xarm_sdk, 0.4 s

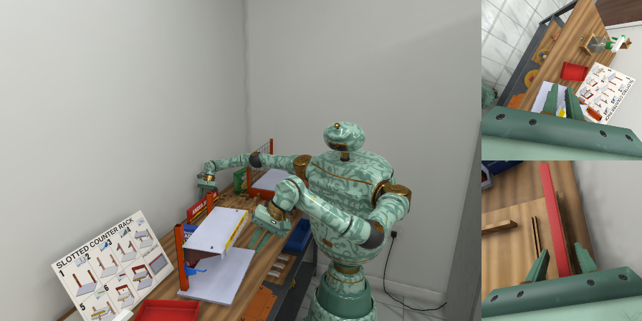R 408 -711 84, 45 27 -85, 52 -85 1, 50. L 667 150 332, 46 -25 -85, 67 -53 51, 15. Base. Camera 1175 854 900, -52 -79 -31, -83 56 -3
right.set_servo_cartesian([407.6, -711.1, 83.7, 179.6, -31.8, 31.9])
right.set_gripper_position(383)
left.set_servo_cartesian([666.9, 150.3, 332.3, 149.0, -4.4, 54.5])
left.set_gripper_position(119)
base.move(0.0, 0.0, 0.0)

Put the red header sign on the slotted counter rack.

right.set_servo_cartesian([407.2, -711.4, 84.7, 179.3, -31.8, 32.1])
right.set_gripper_position(74)
left.set_servo_cartesian([666.7, 150.4, 332.4, 149.0, -4.4, 54.5])
